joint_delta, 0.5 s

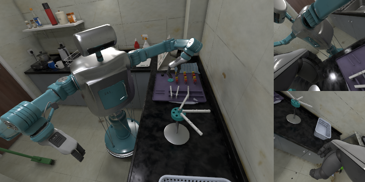R joints 101 61 -59 102 93 -97 13, 489 -309 312, -24 -9 -97, 84 47 -26, 52, tips 15 14 124, 21 80 125, 4 80 125. L joints 114 85 -87 104 134 -107 -89, 345 388 269, 0 -1 -100, 50 87 -1, 20, tips 15 -29 125, 24 -65 126, 6 -64 125. Torso joints 226. Base. Camera 858 -181 766, -69 36 -62, 55 82 -14

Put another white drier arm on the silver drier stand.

R500500500500499500500501t500500500i500500500m500500500 L346565415545375602262500t500500500i500500500m500499500 B500500500
